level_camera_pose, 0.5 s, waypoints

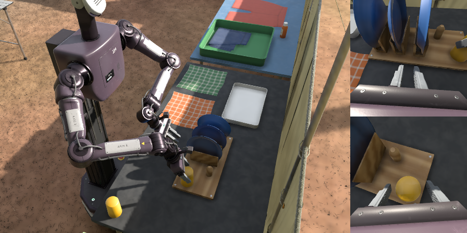R 29 1176 859, 46 89 2, 5 0 -100, 84. L -19 1173 1066, 72 68 -14, -27 9 -96, 24. Base. Camera 1267, -2 69 72, 100 2 0
R507794465546589502505500400084 L495793516572568486473509404024 B500500500

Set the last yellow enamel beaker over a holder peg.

R492783459546589503506500400084
